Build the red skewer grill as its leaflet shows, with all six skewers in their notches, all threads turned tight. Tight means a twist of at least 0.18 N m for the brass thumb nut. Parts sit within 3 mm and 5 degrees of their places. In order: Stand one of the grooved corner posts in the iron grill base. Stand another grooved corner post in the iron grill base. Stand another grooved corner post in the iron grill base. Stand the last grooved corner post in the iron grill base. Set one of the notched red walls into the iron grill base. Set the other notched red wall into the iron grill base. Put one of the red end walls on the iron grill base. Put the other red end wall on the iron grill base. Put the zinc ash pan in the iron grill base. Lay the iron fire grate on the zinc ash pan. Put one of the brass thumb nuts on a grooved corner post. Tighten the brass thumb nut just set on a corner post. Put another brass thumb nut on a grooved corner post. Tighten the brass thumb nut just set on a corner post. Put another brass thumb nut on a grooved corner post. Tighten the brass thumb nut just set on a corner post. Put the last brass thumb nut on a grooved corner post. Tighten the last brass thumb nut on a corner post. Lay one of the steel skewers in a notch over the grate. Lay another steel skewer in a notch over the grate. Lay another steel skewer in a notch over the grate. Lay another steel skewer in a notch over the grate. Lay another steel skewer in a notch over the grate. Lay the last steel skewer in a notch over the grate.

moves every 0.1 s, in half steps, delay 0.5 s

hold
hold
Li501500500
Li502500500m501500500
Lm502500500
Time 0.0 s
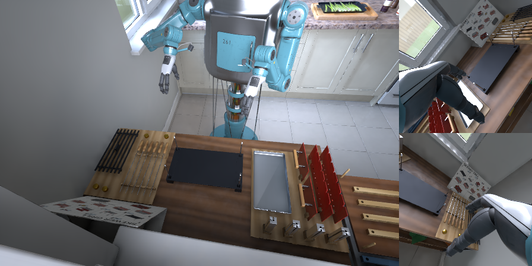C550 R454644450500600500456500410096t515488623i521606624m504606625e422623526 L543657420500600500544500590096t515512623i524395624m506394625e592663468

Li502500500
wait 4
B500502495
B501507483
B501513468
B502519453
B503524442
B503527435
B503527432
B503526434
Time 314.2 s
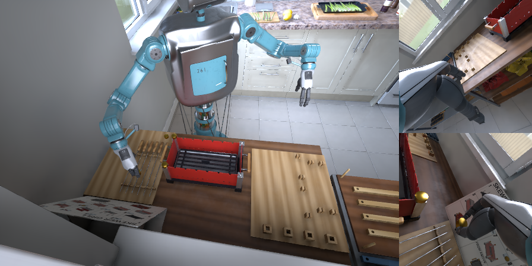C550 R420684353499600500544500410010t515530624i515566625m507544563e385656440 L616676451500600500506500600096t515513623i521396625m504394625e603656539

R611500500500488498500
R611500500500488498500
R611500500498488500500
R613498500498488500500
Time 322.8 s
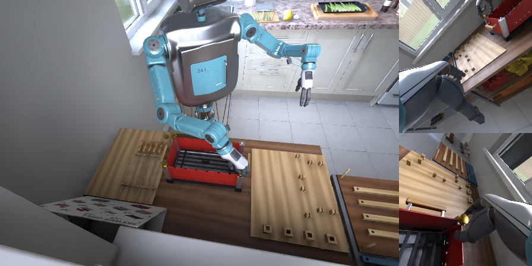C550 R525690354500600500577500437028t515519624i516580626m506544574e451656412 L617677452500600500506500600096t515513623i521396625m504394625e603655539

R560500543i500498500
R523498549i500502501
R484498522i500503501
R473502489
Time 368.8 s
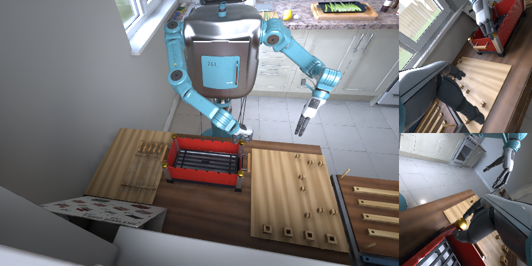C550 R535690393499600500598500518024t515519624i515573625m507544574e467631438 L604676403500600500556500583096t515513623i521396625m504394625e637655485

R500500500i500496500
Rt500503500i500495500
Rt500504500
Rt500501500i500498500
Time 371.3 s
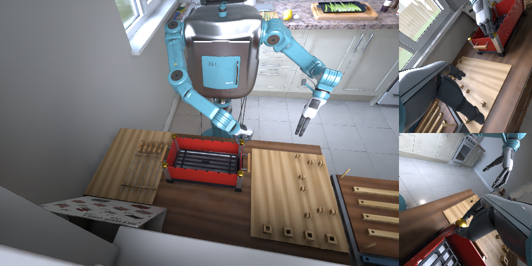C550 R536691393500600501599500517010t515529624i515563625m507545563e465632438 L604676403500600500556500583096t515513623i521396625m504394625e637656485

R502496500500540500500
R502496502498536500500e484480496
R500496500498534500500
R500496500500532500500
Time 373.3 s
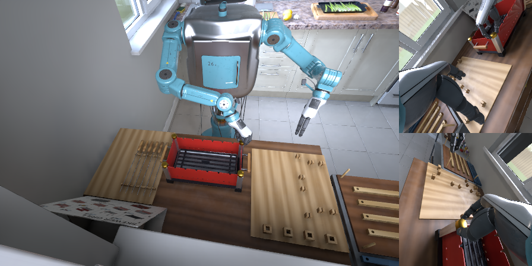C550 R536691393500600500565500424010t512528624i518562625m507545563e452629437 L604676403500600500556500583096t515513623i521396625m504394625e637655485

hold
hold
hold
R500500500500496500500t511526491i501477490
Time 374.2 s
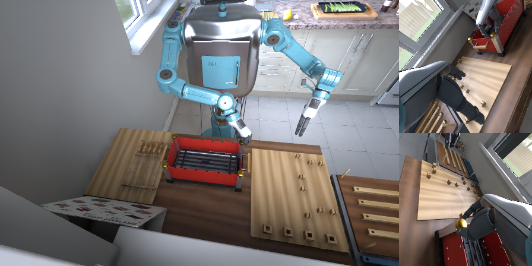C550 R536691393500600499561499421010t514528624i518562625m507545563e453630437 L604676403500600500556500583096t515513623i521396625m504394625e637655485

R500466500t500495500i500504500m500500501
R500460502t501491500i499510500m500499505
R500464502t502493500i498508500m500499506
R500472500i498505500m500500506
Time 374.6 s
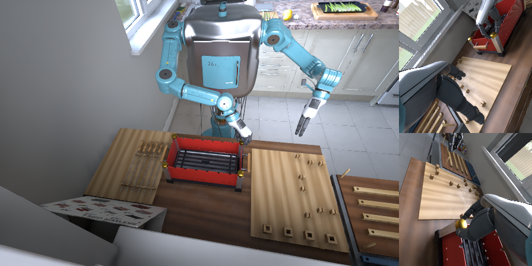C550 R536690393501600499565499424014t513526624i518565625m507545563e452629437 L604676403500600500556500583096t515513623i521396625m504394625e637655485

R500486500t501500500i498502500m500500506
Rm500500505
Rm500499504
hold
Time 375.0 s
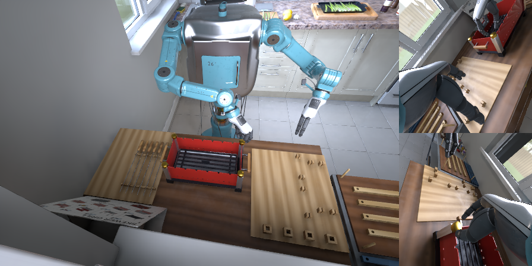C550 R536684393501600499564499423021t513521624i518569625m507545564e451626436 L604676403500600500556500583096t515513623i521396625m504394625e637655485

hold
Ri500501500
Rt500495501i500507501m499500507
Rt500485502i502515502m498508528
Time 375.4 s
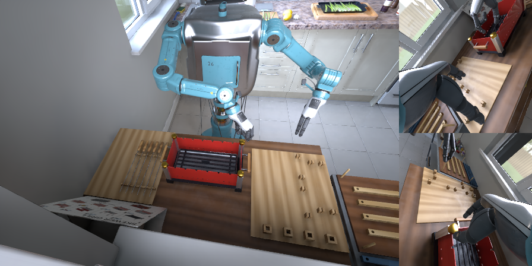C550 R536680393500600499564499423026t515518624i516575625m507544571e451624436 L604676403500600500556500583096t515513623i521396625m504394625e637655485

Rt500476500i505525500m498534546
Rt500476498i506523498m498556542
Rt500483497i504515497m499550522
Rm500531505
Rm500515499
Rm500507500
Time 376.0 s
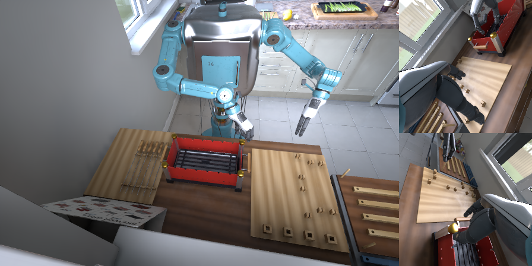C550 R536680393500600499564499423035t515513626i515582627m506543584e451624436 L604676403500600500556500583096t515513623i521396625m504394625e637655485

Rt500505501i500499500m500499500
R490500501500498500500t500511501i500493501m500491500
R476500503502496500500t500516501i500488501m500488500e478488500
R453500507502494502500t500514501i500486501m500488500e457488504
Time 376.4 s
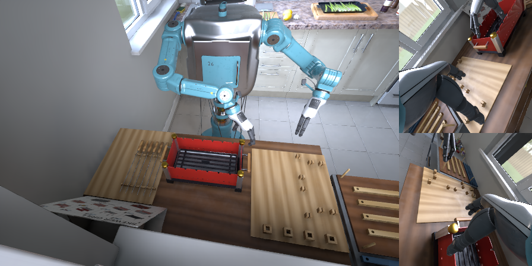C550 R536680393500600499564499423096t515489623i521605624m504599626e451624436 L604676403500600500556500583096t515513623i521396625m504394625e637655485

R432500511502490502500t500512500i500488500m500488500e437492509
R412502515504488502500t500513500i500489500m500488500e420492518
R400502516504486504500t500512500i500489500m500488500
R394502517504486504500t500511500i500488500m500488500
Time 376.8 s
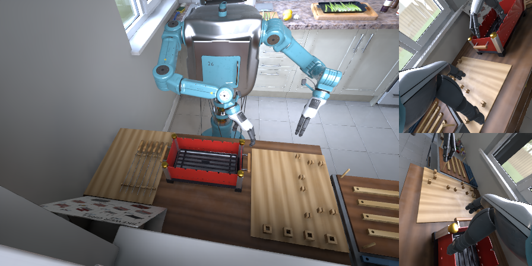C550 R535680393500600499565499424095t515493624i521603625m504602625e450624436 L604676403500600500556500583096t515513623i521396625m504394625e637655485

R393504519506486505500t500509500i500488500m500488500
R393504519506486505500t500509500i500488500m500488500
R394504517506484505500t500509500i500489500m500493500
R392504517505484507500t500503500i500494500m500495500e431482547
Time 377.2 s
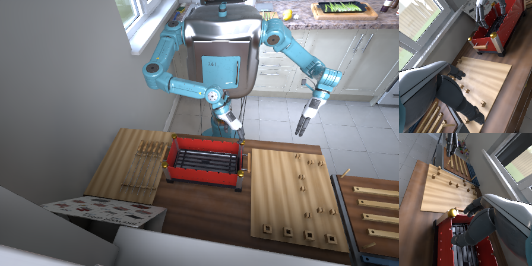C550 R524680395499600500569501427065t515508625i521588626m504588625e437622438 L604677403500600500556500583096t515513623i521396625m504394625e637656485

R392504517503486506500t500504500i500496500m500496500e434484551
R394502517504486504500t500503499i500497499m500497499e440488554
R393502519506486505500t500501500i500499500m500499500e446492555
R394502517503486506500t500501500e452492553
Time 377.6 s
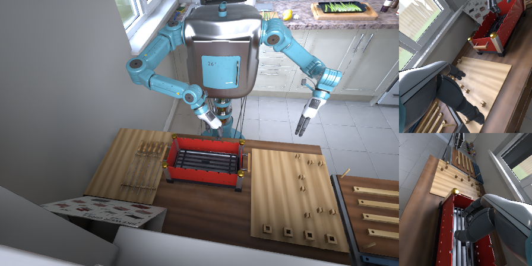C550 R499681400496600503576505436035t515522625i521572626m504571625e419620447 L604676403500600500556500583096t515513623i521396625m504394625e637655485

R394504517503484506500e456496556
R394508517503484506500e464498551
R394512517503484506500e471498545
R402530518503484506500
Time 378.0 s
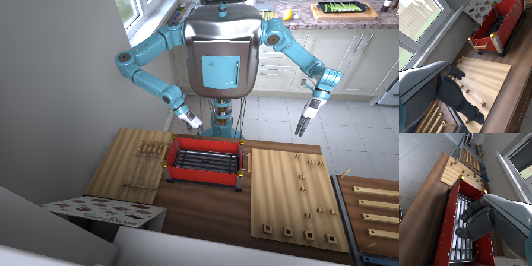C550 R476682404492600505583509445022t515528625i521565625m504565625e404617458 L604676403500600500556500583096t515513623i521396625m504394625e637655485

R412552515503482506500
R434576511503480508500
R459594506503482508500
R481598504503484506500
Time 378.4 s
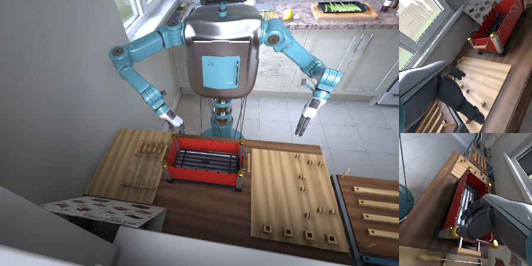C550 R453682408488599506588514454022t515528624i521565626m504565625e395616470 L604676403500600500556500583096t515513623i521396625m504394625e637655485

R496590502501486506500e523534476
R500570500500490504500
R500548500500494504500
R500528500
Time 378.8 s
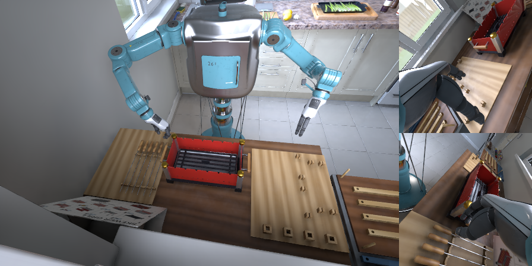C550 R436690411483598506592518464022t515528624i521565626m504565625e392620475 L604676403500600500556500583096t515513623i521396625m504394625e637655485

hold
hold
hold
hold
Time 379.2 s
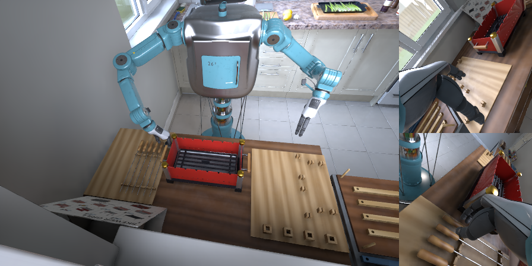C550 R432711412478597506594523476022t515529624i521565626m504565625e397627471 L604676403500600500556500583096t515513623i521396625m504394625e637655485

hold
hold
hold
hold
hold
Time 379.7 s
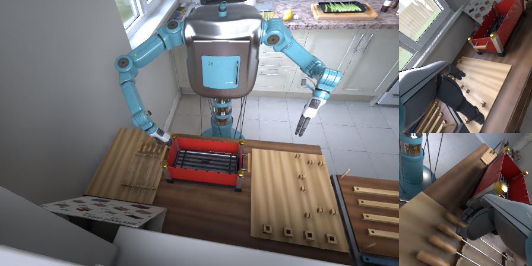C550 R432714412477597506594524477022t515529624i521565626m504565625e398629470 L604676403500600500556500583096t515513623i521396625m504394625e637655485

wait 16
R508510499
R514520497500498498500
R514528497
R508530499
R502530502
R500524500t500503500i500496500m500497500
R498514500t500505500i500494500m500495500
Rt500505500i500494500m500495500
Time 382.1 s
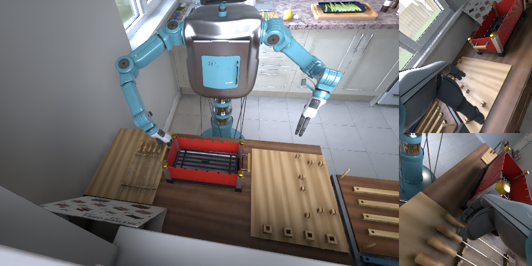C550 R433716411477597506594524477022t515529624i521565626m504565625e399630469 L604676403500600500556500583096t515513623i521396625m504394625e637655485

R498500502t500501500i500494500m500495500
Rt500501500i500497500m500499500
R498500500t501510497i500494497m500497498
Rt502520493i500490495m500495497
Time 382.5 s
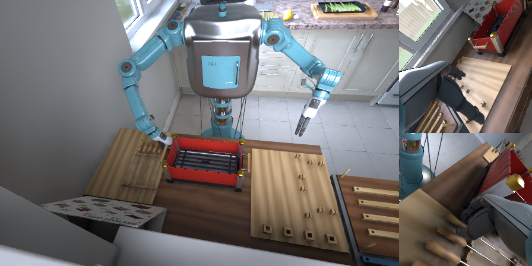C550 R434722411478597506595523478020t515529625i521564626m504564625e401634468 L604676403500600500556500583096t515513623i521396625m504394625e637655485

Rt503526490i499486494m501493497
hold
Rt502523491
Ri499485494m500492497
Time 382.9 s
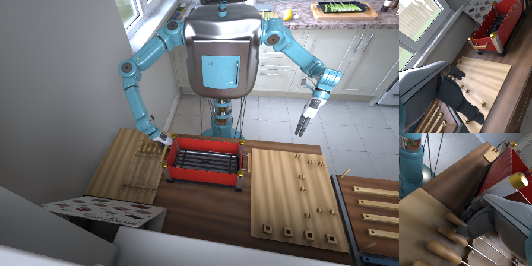C550 R434723411478597505595523478014t515530625i521558626m504560626e401634468 L604676403500600500556500583096t515513623i521396625m504394625e637655485

Rt502522492
R500498500
R498488500
R496472502
